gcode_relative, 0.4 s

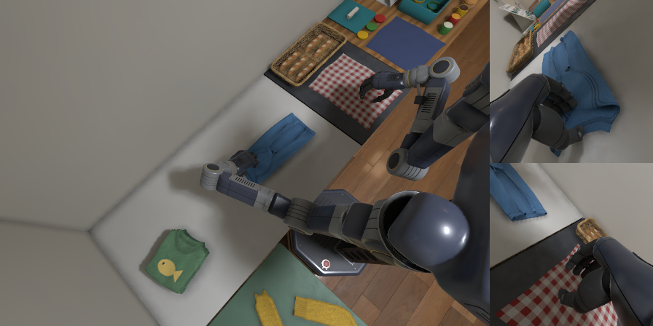R 311 -301 118, 13 5 -99, 93 34 14, 32, tips 15 24 124, 21 70 125, 4 70 125, -13 71 122, -28 73 109. L 477 204 18, -1 -15 -99, 6 99 -15, 31, tips 15 -24 124, 21 -71 125, 4 -70 125, -13 -71 122, -27 -73 109. Base. Camera 247 420 930, 27 -23 -94, -72 -69 -4

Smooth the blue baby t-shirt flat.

T1 G91 G1 X0.4 Y0.1 Z-0.3 A0.0 B0.0 C0.0 S32.1
T2 G91 G1 X-0.4 Y-1.7 Z0.8 A-0.2 B0.1 C0.0 S11.0
T2 M100 (thumb) 1.9 -20.3 -5.8
T2 M100 (index) 0.0 10.8 -3.1
T2 M100 (middle) 0.0 4.6 -1.5
T2 M100 (ring) 0.0 6.1 0.0
T2 M100 (little) -0.3 6.1 0.0
